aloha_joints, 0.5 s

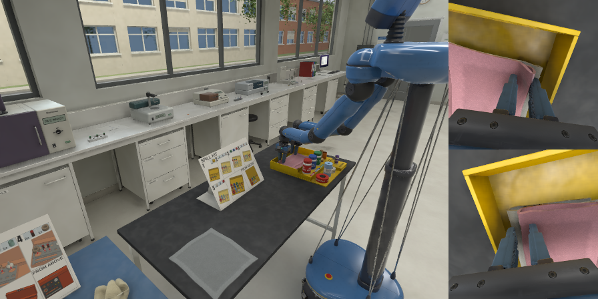R joints -2 20 70 0 -87 -88, 569 -201 43, 5 0 -100, -100 0 -5, 22. L joints -26 32 51 -1 -81 -63, 568 -21 43, 4 0 -100, 100 0 4, 22. Torso joints 816. Base. Camera -242 1438 832, 63 -67 -39, -74 -67 -3
[-0.458, 0.553, 0.898, -0.015, -1.411, -1.108, 0.23, -0.031, 0.350, 1.225, -0.001, -1.520, -1.541, 0.23, 0.816, 0.000, 0.000, 0.000]

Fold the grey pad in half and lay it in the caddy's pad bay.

[-0.462, 0.510, 1.078, -0.023, -1.531, -1.106, 0.23, -0.032, 0.327, 1.365, -0.002, -1.621, -1.546, 0.23, 0.816, 0.000, 0.000, 0.000]
